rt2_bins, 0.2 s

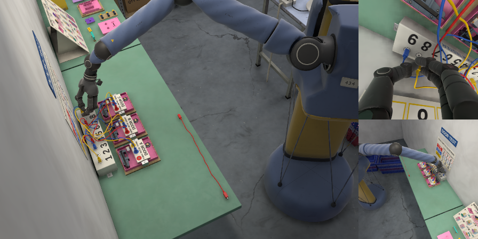R 203 -1244 114, 39 -29 -87, 53 85 -5, 0, tips 0 -10 171, 15 1 170, -15 14 178. Base. Camera 1211 -521 1375, -61 -15 -78, -14 99 -8

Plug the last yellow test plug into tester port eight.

0 127 128 123 128 126 128 255 128 128 128 128 128 128 128 128 128 128 128 128
